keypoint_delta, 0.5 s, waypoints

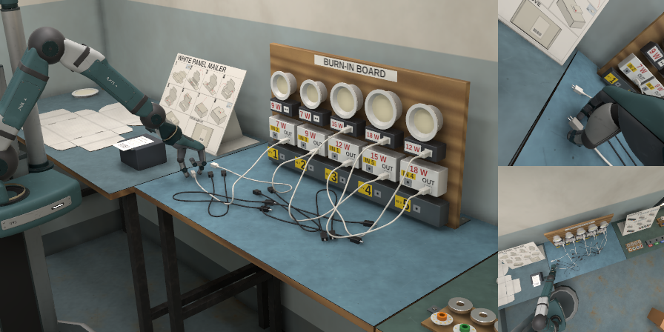R -214 787 1907, 0 100 0, 91 0 42, 14, tips 15 26 125, 15 67 125, 6 43 74. Base. Camera 802, -2 38 93, 100 5 0

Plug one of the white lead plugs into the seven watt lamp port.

R499500500510500504491500495t500508500i501492501m500500499 B500500500
